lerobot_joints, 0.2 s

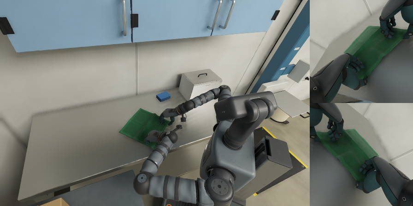R joints 65 87 -82 136 45 -51 54, 377 -238 16, 5 1 -100, 98 19 6, 31, tips 14 24 124, 21 71 126, 4 70 125, -13 71 122, -28 73 109. L joints 78 17 -93 118 37 -84 83, 392 -61 16, 5 -2 -100, -94 34 -6, 31, tips 14 -24 124, 21 -70 125, 4 -70 125, -13 -71 122, -28 -73 109. Torso joints 677. Camera 229 466 860, 24 -69 -68, -92 -39 7
{"right_j1.pos": 64.8, "right_j2.pos": 86.9, "right_j3.pos": -81.5, "right_j4.pos": 136.3, "right_j5.pos": 44.9, "right_j6.pos": -51.2, "right_j7.pos": 53.8, "right_grip.pos": 33, "right_thumb_x.pos": 14.0, "right_thumb_y.pos": 24.1, "right_thumb_z.pos": 124.0, "right_index_x.pos": 20.5, "right_index_y.pos": 70.8, "right_index_z.pos": 125.6, "right_middle_x.pos": 3.8, "right_middle_y.pos": 70.4, "right_middle_z.pos": 125.3, "right_ring_x.pos": -12.6, "right_ring_y.pos": 70.9, "right_ring_z.pos": 121.9, "right_little_x.pos": -27.6, "right_little_y.pos": 72.7, "right_little_z.pos": 109.2, "left_j1.pos": 77.6, "left_j2.pos": 17.5, "left_j3.pos": -92.7, "left_j4.pos": 118.1, "left_j5.pos": 36.7, "left_j6.pos": -84.2, "left_j7.pos": 83.3, "left_grip.pos": 33, "left_thumb_x.pos": 14.2, "left_thumb_y.pos": -24.0, "left_thumb_z.pos": 124.3, "left_index_x.pos": 21.1, "left_index_y.pos": -70.5, "left_index_z.pos": 125.2, "left_middle_x.pos": 4.1, "left_middle_y.pos": -70.4, "left_middle_z.pos": 125.4, "left_ring_x.pos": -12.6, "left_ring_y.pos": -70.8, "left_ring_z.pos": 121.9, "left_little_x.pos": -27.7, "left_little_y.pos": -72.8, "left_little_z.pos": 109.2, "t1.pos": 677.0}

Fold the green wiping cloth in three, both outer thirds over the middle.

{"right_j1.pos": 64.5, "right_j2.pos": 86.4, "right_j3.pos": -81.9, "right_j4.pos": 135.6, "right_j5.pos": 44.6, "right_j6.pos": -51.1, "right_j7.pos": 53.7, "right_grip.pos": 22, "right_thumb_x.pos": 14.9, "right_thumb_y.pos": 29.0, "right_thumb_z.pos": 124.0, "right_index_x.pos": 20.5, "right_index_y.pos": 64.7, "right_index_z.pos": 125.6, "right_middle_x.pos": 3.8, "right_middle_y.pos": 65.3, "right_middle_z.pos": 125.3, "right_ring_x.pos": -12.6, "right_ring_y.pos": 64.9, "right_ring_z.pos": 121.9, "right_little_x.pos": -27.6, "right_little_y.pos": 67.7, "right_little_z.pos": 109.2, "left_j1.pos": 77.2, "left_j2.pos": 17.4, "left_j3.pos": -93.1, "left_j4.pos": 117.6, "left_j5.pos": 36.4, "left_j6.pos": -83.9, "left_j7.pos": 83.3, "left_grip.pos": 22, "left_thumb_x.pos": 15.4, "left_thumb_y.pos": -29.9, "left_thumb_z.pos": 124.4, "left_index_x.pos": 21.1, "left_index_y.pos": -66.4, "left_index_z.pos": 125.2, "left_middle_x.pos": 4.1, "left_middle_y.pos": -65.4, "left_middle_z.pos": 125.4, "left_ring_x.pos": -12.6, "left_ring_y.pos": -64.8, "left_ring_z.pos": 121.9, "left_little_x.pos": -27.7, "left_little_y.pos": -67.8, "left_little_z.pos": 109.2, "t1.pos": 675.8}
